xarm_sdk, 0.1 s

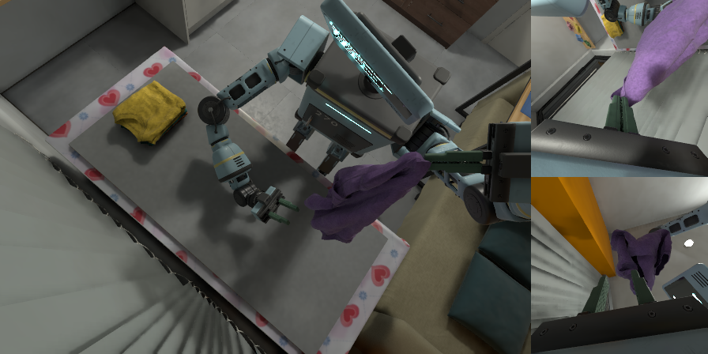R 484 15 237, 5 74 67, -100 7 -1, 40. L 411 108 705, 33 -78 -53, 68 59 -44, 2. Base. Camera 718 -85 1086, -32 -3 -95, -54 83 16
right.set_servo_cartesian([484.4, 15.0, 236.5, -0.8, 47.8, 85.2])
right.set_gripper_position(312)
left.set_servo_cartesian([411.0, 107.8, 705.3, -140.4, 46.3, 161.9])
left.set_gripper_position(14)
base.move(0.0, 0.0, 0.0)

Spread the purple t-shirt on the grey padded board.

right.set_servo_cartesian([484.1, 14.3, 236.4, -0.7, 47.9, 85.1])
left.set_servo_cartesian([410.8, 107.6, 705.4, -140.4, 46.4, 161.9])
left.set_gripper_position(0)
base.move(0.0, -0.1, 0.0)
